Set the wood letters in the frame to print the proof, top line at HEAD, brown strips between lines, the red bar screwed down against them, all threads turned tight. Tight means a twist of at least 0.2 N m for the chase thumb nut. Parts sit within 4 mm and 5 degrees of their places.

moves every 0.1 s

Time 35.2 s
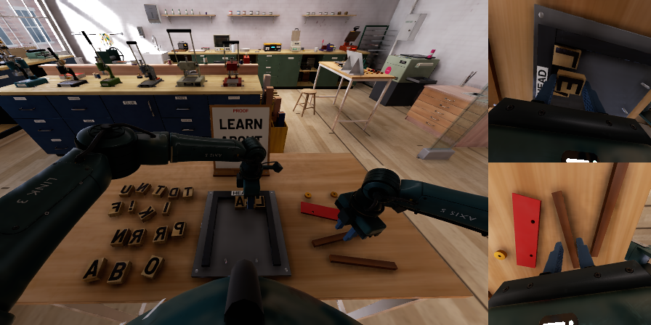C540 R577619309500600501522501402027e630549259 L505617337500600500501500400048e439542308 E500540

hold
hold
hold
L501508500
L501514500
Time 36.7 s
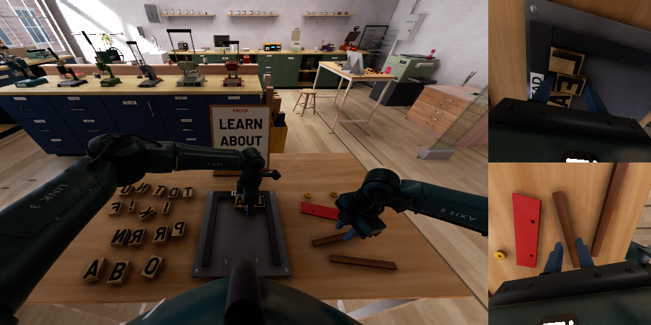C540 R577619309500600501522501402027e630549259 L505625337500600500501500400055e441547308 E500540

L500496500
L500493501
L500494505
L500498508
L500500509
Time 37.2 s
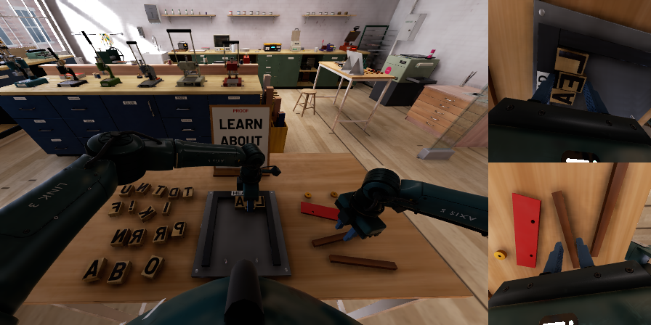C540 R577619309500600501522501402027e630549259 L505623339500600500501500400055e441546308 E500540

L500501507
L500500505
L500499503
L500495502
L499490500500501500500
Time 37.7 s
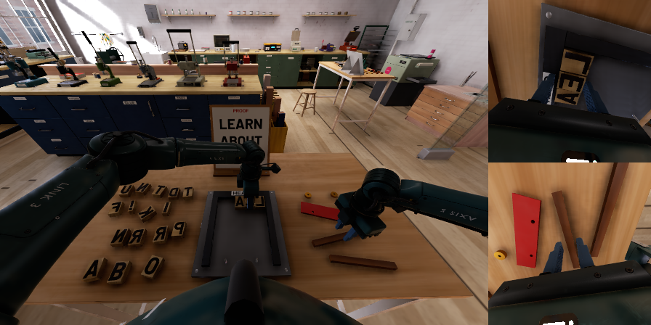C540 R577619309500600501522501402027e630549259 L505622341500600500501500400055e442546308 E500540

L493488497500508500500
L485489494500517500500
L475491490500529500500
L467494486500540500500
L462497485500545500500
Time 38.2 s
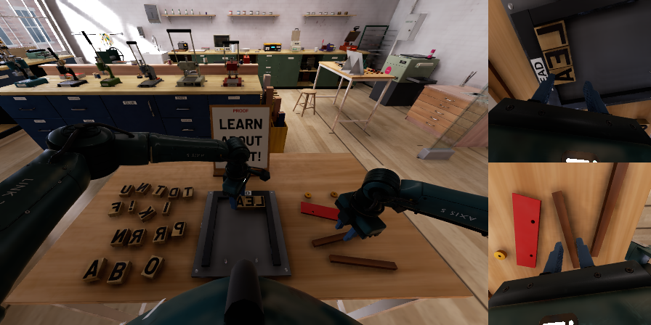C540 R577619309500600501522501402027e630549259 L495617337500600501459500409055e430541307 E500540

L461499484499547500500
L460501483499548500500
L460501483500548500500e463493486
L460500484500548500500e464491484
L460500484500548501500
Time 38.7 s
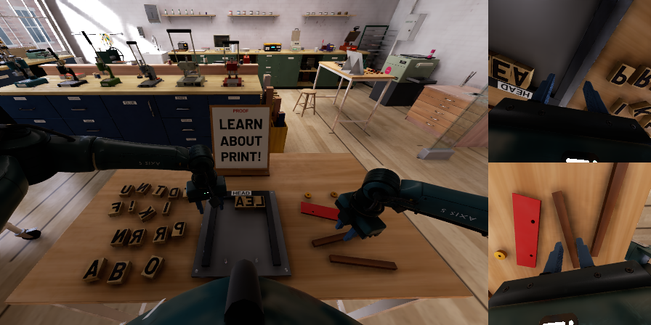C540 R577619309500600501522501402027e630549259 L470617327500600500401500486055e408538300 E500540

L461500483500548501500
L461500483499548500500
L460500484499548500500
L460501484500548500500e469494472
L461501484500548500500
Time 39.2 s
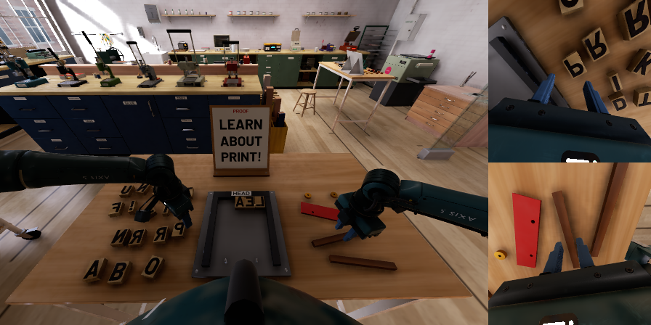C540 R577620309500600501522501402027e630549259 L451617318500600500423500563055e389536285 E500540

L461502484500547500500
L464506485500543500500
L470509488500537501500
L481511492499524501500
L491510496499512500500
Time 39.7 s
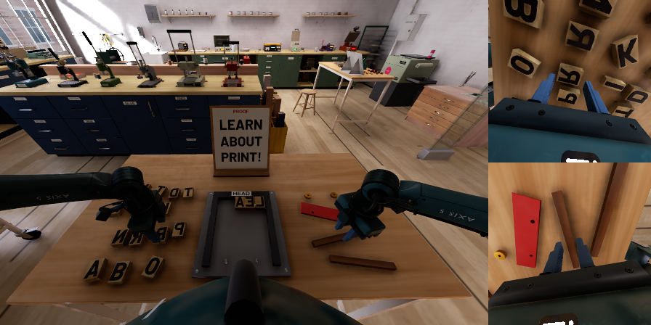C540 R577620309500600501522501402027e630549259 L433622311500600500485500599055e378537271 E500540

L497506499500505500500
hold
hold
L500500500
hold
L500503500
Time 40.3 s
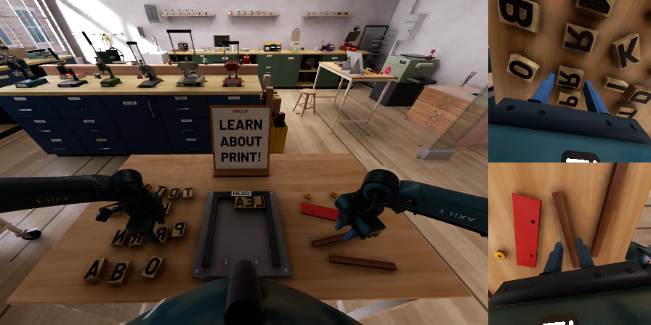C540 R577620309500600501522501402027e630549259 L433623310500600500488500599055e377538270 E500540

L501508500
L501512500
L501512500
L500510500
L500506500
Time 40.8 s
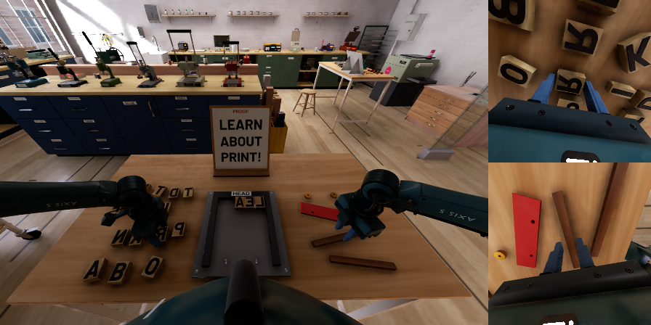C540 R577620309500600501522501402027e630549259 L433629310500600500488500599055e378540272 E500540

L500503500500500500488
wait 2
L500500500
hold
L500500500500500500494
L500497500
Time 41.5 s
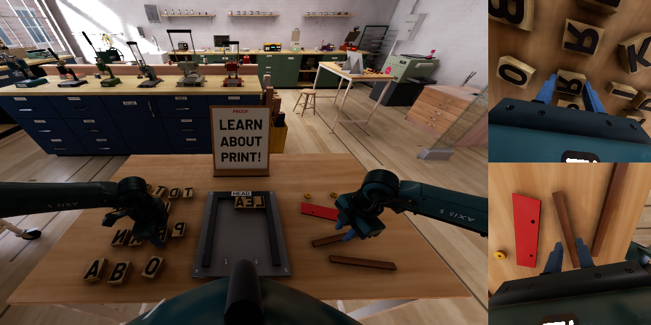C540 R577620309500600501522501402027e630549259 L433629310500600500488500599048e379540272 E500540

L500491500
L501482500e497491498
L502474500e498487496
L509472505
L522475511500501500500
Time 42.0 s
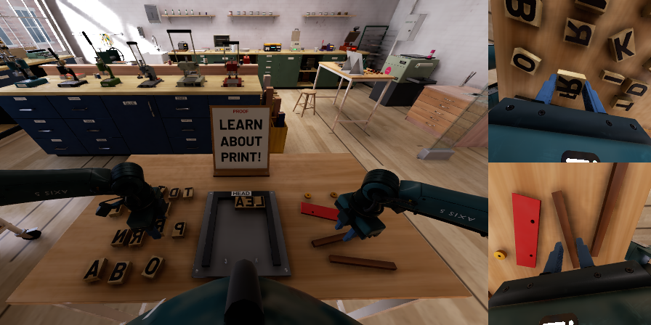C540 R577620309500600501522501402027e631549259 L436617312500600500488500599048e378535272 E500540

L535482517500502500500
L546488522500503500500
L552494525500504500500e541495543
L554498526500503500500e546497541
L554500526500503500500e548501536
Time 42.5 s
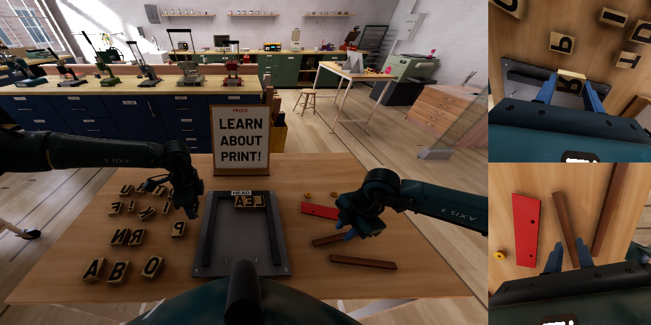C540 R577619309500600501522501402027e630549259 L463612325499600499494500600048e397532292 E500540

L554502525500503499500
L550504523501503499500
L543507520501503500500
L531509515
L517510509
